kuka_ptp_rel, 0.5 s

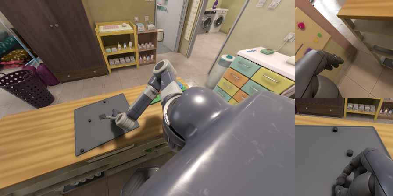R joints 44 82 -130 115 12 -70 160, 470 -155 837, 35 39 -85, 73 -69 -1, 4, tips 15 33 124, 16 61 125, 7 45 63, -10 43 56, -22 42 51. L joints 108 3 -62 126 12 -92 -11, 331 410 875, 0 0 -100, -87 -50 0, 96, tips 15 12 123, 21 -106 124, 4 -106 125, -13 -107 122, -28 -104 102. Torso joints 562. Base. Head -50 48. Camera 84 -61 1422, 43 -51 -74, -76 -65 0

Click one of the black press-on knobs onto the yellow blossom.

R: PTP_REL {A1 1.78, A2 -3.41, A3 -0.22, A4 -1.04, A5 -3.54, A6 0.21, A7 -1.29}
R: GRIP(0.0)
L: PTP_REL {A1 0.02, A2 -0.16, A3 -0.01, A4 -0.02, A5 -0.12, A6 0.08, A7 -0.12}
